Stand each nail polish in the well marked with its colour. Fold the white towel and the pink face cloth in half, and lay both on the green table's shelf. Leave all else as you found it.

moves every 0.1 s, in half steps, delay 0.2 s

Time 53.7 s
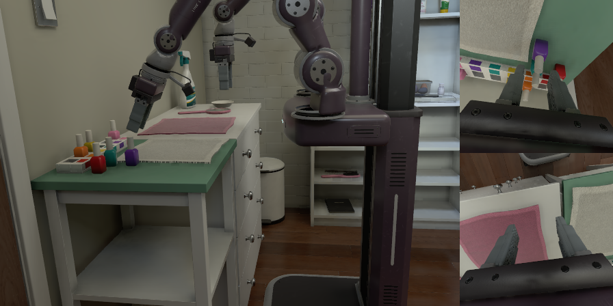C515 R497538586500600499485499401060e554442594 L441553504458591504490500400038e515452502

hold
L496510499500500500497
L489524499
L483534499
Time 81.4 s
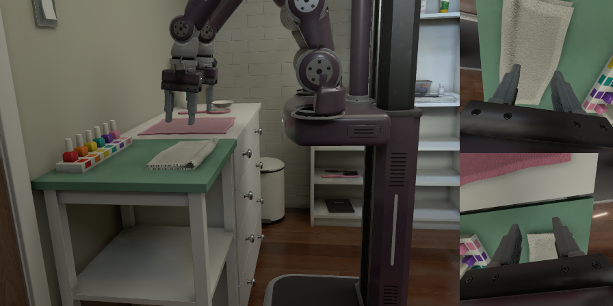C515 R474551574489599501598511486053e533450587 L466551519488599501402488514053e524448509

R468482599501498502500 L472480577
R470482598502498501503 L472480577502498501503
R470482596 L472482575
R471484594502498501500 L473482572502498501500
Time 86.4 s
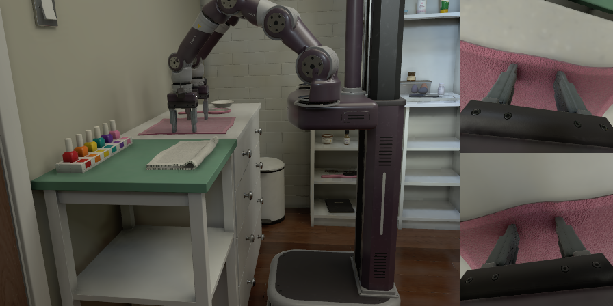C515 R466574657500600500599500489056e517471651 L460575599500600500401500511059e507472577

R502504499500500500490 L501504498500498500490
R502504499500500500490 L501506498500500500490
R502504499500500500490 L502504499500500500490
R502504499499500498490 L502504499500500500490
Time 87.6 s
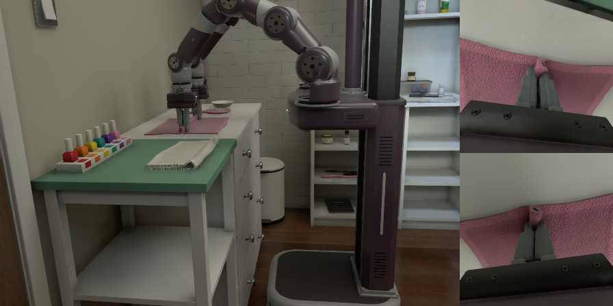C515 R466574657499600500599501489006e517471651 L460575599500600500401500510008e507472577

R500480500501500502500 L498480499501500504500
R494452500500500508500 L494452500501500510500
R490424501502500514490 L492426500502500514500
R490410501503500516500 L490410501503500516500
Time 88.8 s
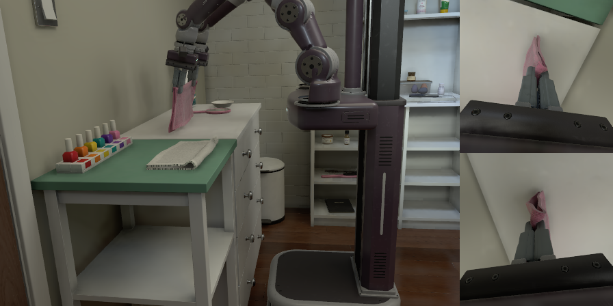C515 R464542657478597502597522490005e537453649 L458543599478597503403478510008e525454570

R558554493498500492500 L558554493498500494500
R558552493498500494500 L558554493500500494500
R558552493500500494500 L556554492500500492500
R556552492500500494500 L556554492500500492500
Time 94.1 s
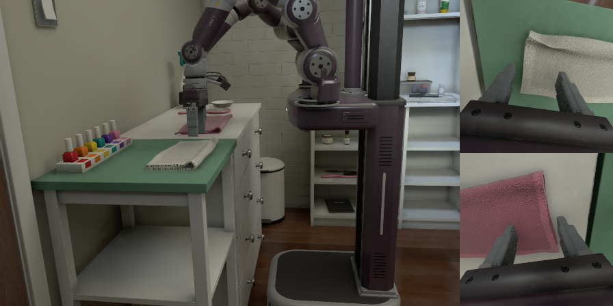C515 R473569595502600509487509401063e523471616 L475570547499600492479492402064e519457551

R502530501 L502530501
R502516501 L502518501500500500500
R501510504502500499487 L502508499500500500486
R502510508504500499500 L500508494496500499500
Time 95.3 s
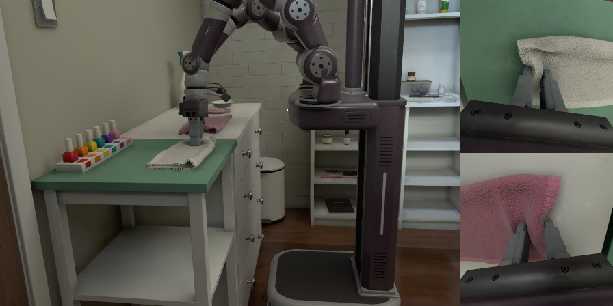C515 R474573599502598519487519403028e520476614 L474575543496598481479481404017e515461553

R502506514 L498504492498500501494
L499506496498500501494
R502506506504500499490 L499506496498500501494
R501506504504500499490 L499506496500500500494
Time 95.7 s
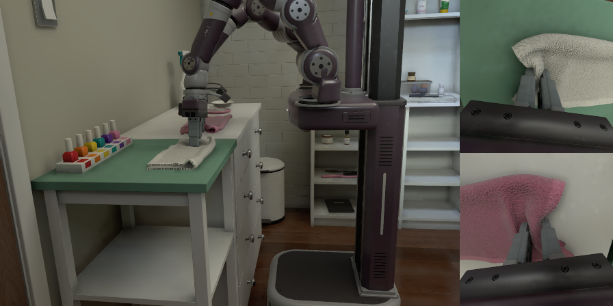C515 R474574601503598519488520403019e520475614 L474575542496598480479479404011e515461552

R502506506502500499491
R501506504500500500494 L499506498500500500495
R501506502500500500494 L499508498500500500495
R501506502500500500495 L499508496500500500495
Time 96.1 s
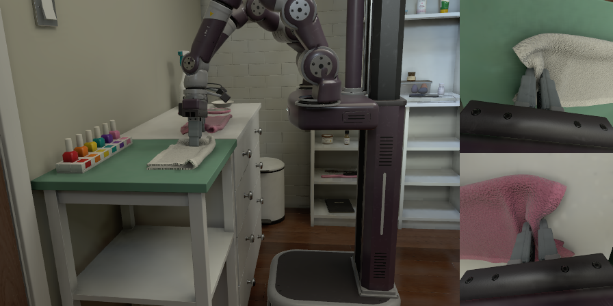C515 R474574602503598520488521403010e520475614 L474574542496598480479479404010e515461552

R501506502500500500495
R500506500500500500495
hold
hold
R502484506497508503500 L500486492503492503500
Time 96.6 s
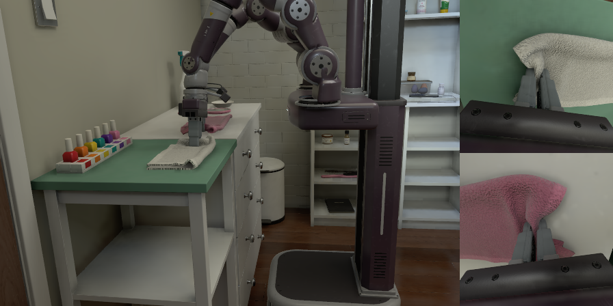C515 R474574602503598521488521403010e520475614 L474574542496598480479479404010e515461552

R503460512494518508500 L498460486508484506500
R505432517491526513500 L499432482513474509500
R507410525490532515500 L499410484515466510500
R511402532488536516500 L504402493518464511500
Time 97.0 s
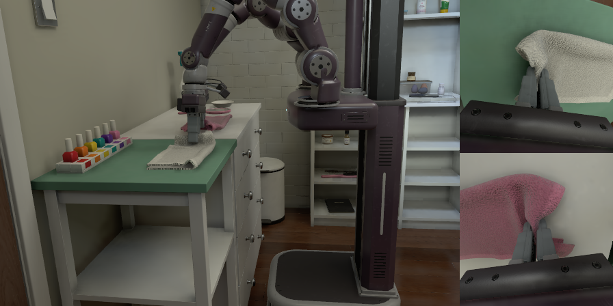C515 R474566604499599517476516404009e525468618 L473567539494599485491484402008e521456550

R515406537486538517500 L506404505518462511500
R516420539486540517500 L506418519518462511500
R516434541488540516500 L507432531518460511500
R519444542486540517500 L512442540520460511500
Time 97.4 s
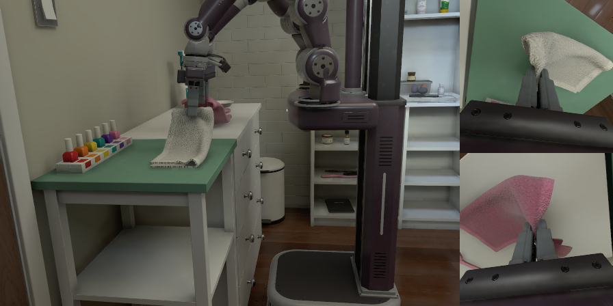C515 R477547611490599508450502413009e537455628 L474547540488599495519498402008e535448548

R522446546487540518500 L515446550520460513500
R525450549487542518500 L517450560520460513500
R525452551487542518500 L517452566520458513500
R526454553487540518500 L518454570520458513500
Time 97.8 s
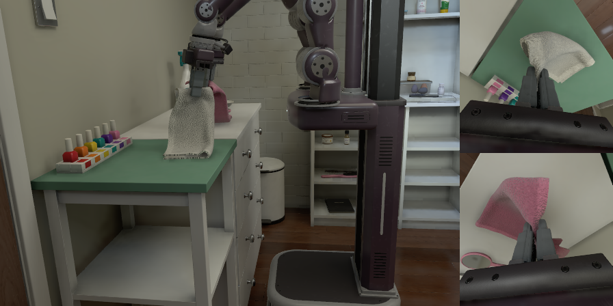C515 R481536621479598503427486433009e551447636 L476536550478598504547514413008e548444550

R526456553487540518500 L518454570520460513500
R528456552487542518500 L518454568522460512500e552490499
R526454555487542518500 L518454568522460512500
R526454555487542518500 L518454568522460512500
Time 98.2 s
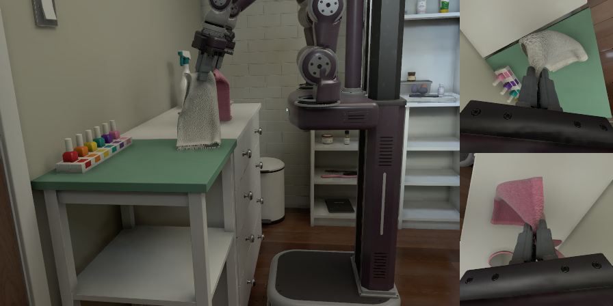C515 R486526632466594501414469459009e567442641 L480526565467594509569531434008e560442551

R526456555487542518500 L518454568520460513500
R527454557487542518500 L518454568520460513500
R526454555489540518500 L517456566520460513500
R523458550490536515500 L515458560520464511500
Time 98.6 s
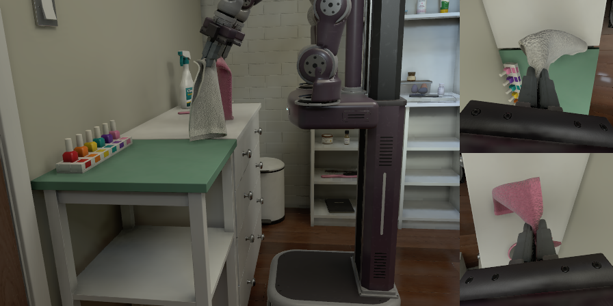C515 R492517644454589504412454491009e582441644 L483517579455589510581546463007e569441548

R519466542491532513500 L515464550517470510500
R509480524494520508500 L506480529510482505500
R502492508 L501494510
hold
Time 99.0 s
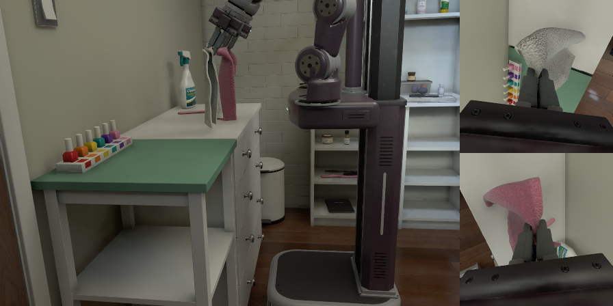C515 R496510652447584509417446513009e592442642 L486510589446584508583554486007e570441545

L499500498502500501500
hold
hold
hold
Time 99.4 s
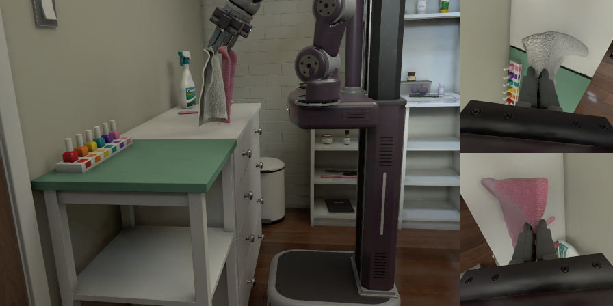C515 R496510653447584509417446513009e592442642 L486510589446584509582555487007e570441545

hold
L498500501
hold
R498500501
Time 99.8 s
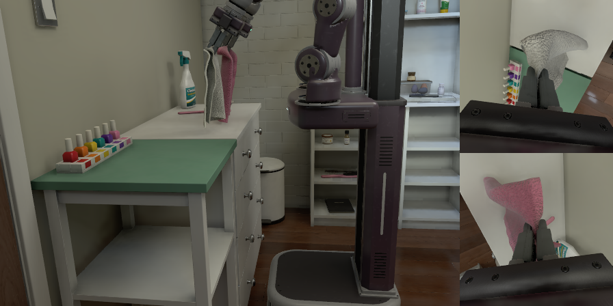C515 R496510653447584509417446513009e592442642 L485510589446584509582555486007e570441545

hold
hold
hold
hold
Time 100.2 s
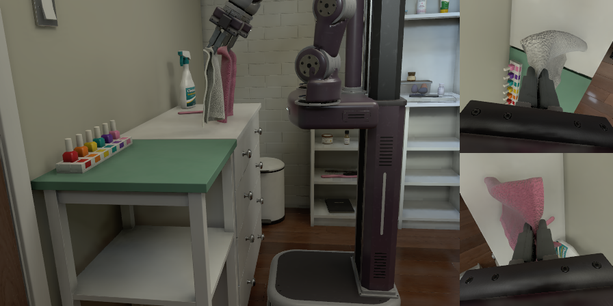C515 R495510653447584509417446513009e591442642 L485510589446584509582555486007e570441545

hold
hold
hold
B499503500
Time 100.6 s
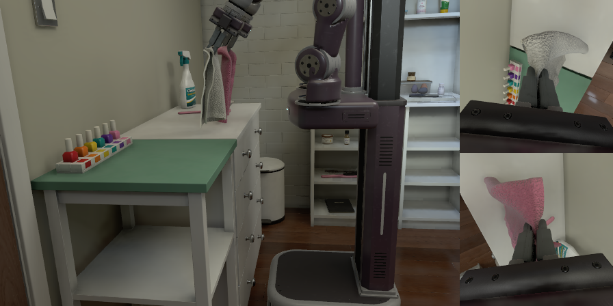C515 R495510653447584509417446513009e591442642 L485510589446584509582555486007e570441545

B497509500
L501500496 B493518500
R502496493501502502500 B490528499
B487537499
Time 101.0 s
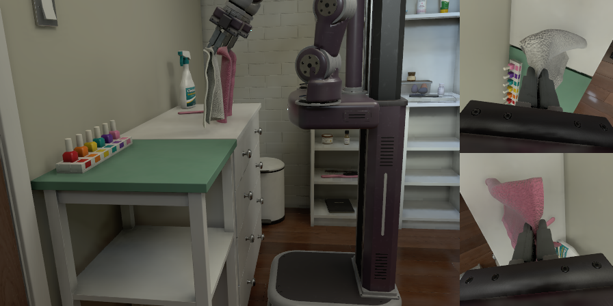C515 R496510650447584508417446513009e592442638 L486510586446584509583555486007e571441541

B484545499
B482551500
B480557499
B479560499
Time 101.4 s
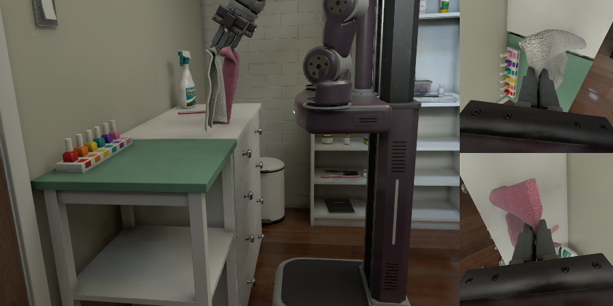C515 R500510630446584509417446513009e596442619 L490510566446584509582555486007e574441522

B477563499
B477565499
B477565499
B477564499
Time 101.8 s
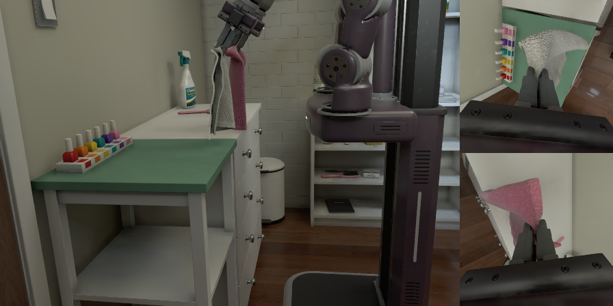C515 R505510602446584509417446513009e601442591 L495510538446584509582555486007e579441494

B478560499
B480556499
R499500504498500501500 B482551500
B484544500
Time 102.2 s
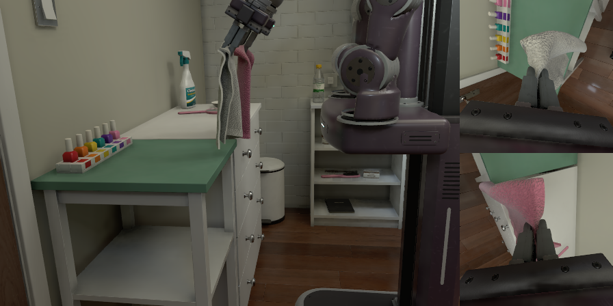C515 R510510574446584510417446514009e607442563 L500510510446584510582555486007e584441466

B487537499
B490528499
B493519500
B497510500
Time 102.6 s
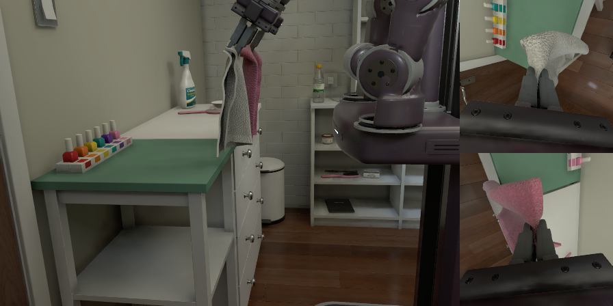C515 R513510556446584509417446514009e610442546 L503510493446584510582555486007e587441449

hold
hold
hold
hold
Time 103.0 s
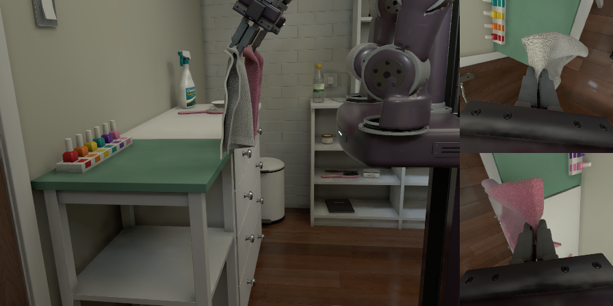C515 R514510555446584509417446514009e610442543 L503510491446584510582555486007e587441447

hold
hold
hold
hold
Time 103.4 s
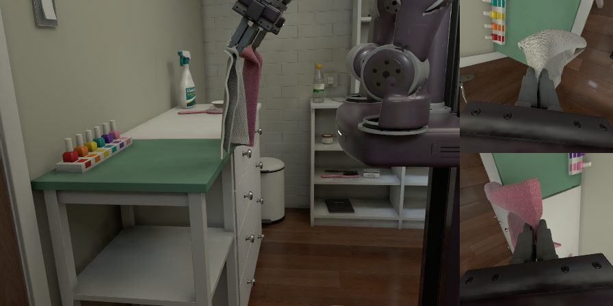C515 R514510555446584509417446514009e610442543 L503510491446584510582555486007e587441447

hold
R500500500 L500500500
R500506500e500506500 L500506500e500506500
R500512500e500514500 L500512500e500514500
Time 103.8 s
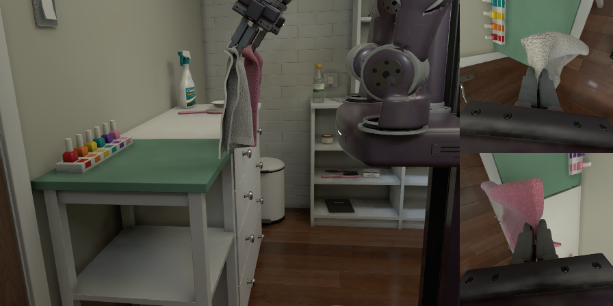C515 R514510555446584509417446514009e610442543 L503510491446584510582555486007e587441447

R500518500e502522499 L502518499e502522499
R500524500e502528499 L502524499e502528499
R502530499e502534499 L500532500e500534500
R502536499e500538500 L500538500e500538500
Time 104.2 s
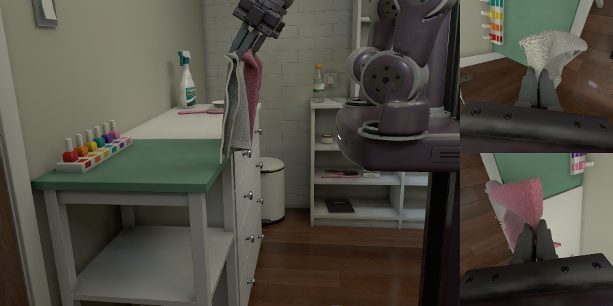C515 R514514555446584509417446514009e610446543 L503514491446584510582555486007e587446447

R500544500e498540501 L499542498e500540500
R500550500e496542501 L499548498e498542501
R500548500e498542501 L500548500e498542501
R500544500e500542500 L500544500e498542501
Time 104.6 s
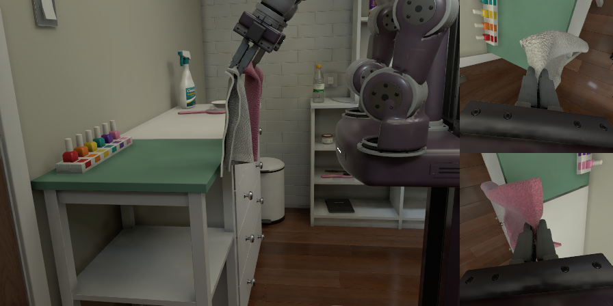C515 R514524555446584509417446514009e610454543 L503524491446584510582555486007e587454447

R500540500e500542500 L500540500e500542500
R500540500e500542500 L500542500e500542500
R502540499e500542500 L500540500e500542500
R502542499e500542500 L500540500e500542500
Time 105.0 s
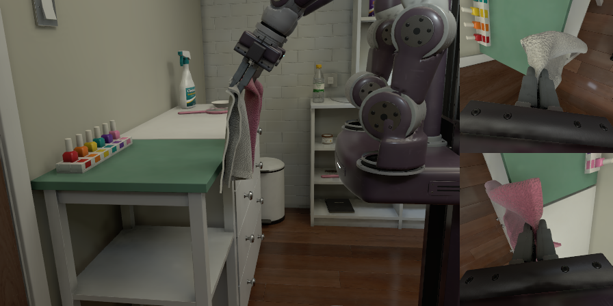C515 R514533555446584509417446514009e609463543 L503534491446584510582555486007e587463447

R499538498e500542500 L502538499e502542499
R499538498e500542500 L502540499e502542499
R500538500e502542499 L500538500e500542500
R500542500e500542500 L500540500e500542500
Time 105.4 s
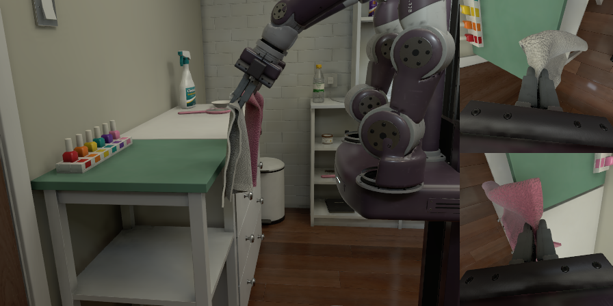C515 R514542555446584509417446514009e609472543 L503543491446584510582555486007e587472447

R500540500e500542500 L500540500e500542500
R502542499e500542500 L500544500e500542500
R502540499e502542499 L500540500e500540500
R500538500e500542500 L500538500e500540500
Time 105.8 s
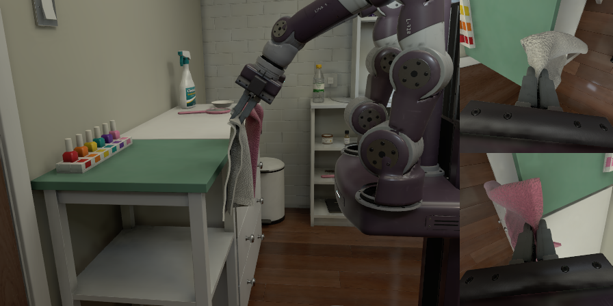C515 R514551555446584509417446514009e609482543 L503552491446584510582555486007e587481447

R500538500e500542500 L500538500e500542500
R500544500e500542500 L500542500e500544500
R500542500e500542500 L502542499e500542500
R500538500e500542500 L500540500e502540499
